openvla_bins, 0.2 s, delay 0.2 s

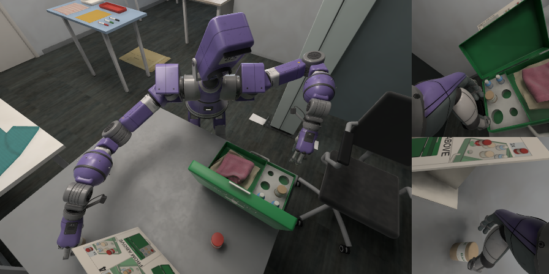R -505 395 712, -49 59 64, 15 78 -60, 68, tips 15 5 125, 24 88 125, 7 89 126, -10 41 66. L 389 81 827, -1 61 79, 31 -75 58, 45, tips 15 -17 124, 24 -76 125, 7 -77 125, -10 -40 66. Base. Camera 1648, 1 -61 -79

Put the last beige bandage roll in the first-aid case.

122 135 137 128 128 128 141 128 130 128 128 125 128 128 125 128 128 128 128 128 128 128 128 128 128 120 128 128 128 128 128 128 128 128 128 128 128 128 128 128 128
